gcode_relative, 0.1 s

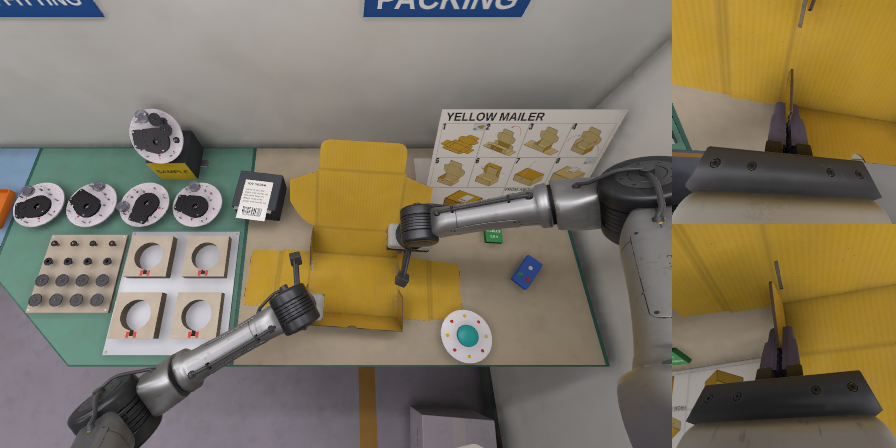R 417 -222 76, 8 -3 -100, 26 97 -1, 3. L 324 43 68, 17 -5 -98, -26 -97 0, 2. Base. Head -11 69. Camera 215 -11 834, 36 -7 -93, -20 -98 0

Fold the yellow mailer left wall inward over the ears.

T1 G91 G1 X-7.5 Y0.2 Z-0.9 A-1.3 B-5.7 C0.2 S0.0
T2 G91 G1 X5.5 Y-2.8 Z-2.0 A1.4 B5.8 C0.1 S0.0
